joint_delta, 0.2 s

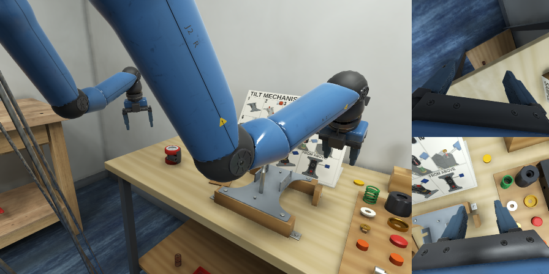R joints 22 21 91 9 -82 164, 634 -399 156, 51 -4 -86, -9 -100 0, 54. L joints 21 20 86 1 -100 -148, 551 391 97, 12 2 -99, 79 -60 8, 94. Torso joints 727. Base. Camera -44 -455 407, 74 58 -34, 62 -78 2

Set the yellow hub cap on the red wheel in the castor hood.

R503501496503502496500 L497499504498498503500 B500493504
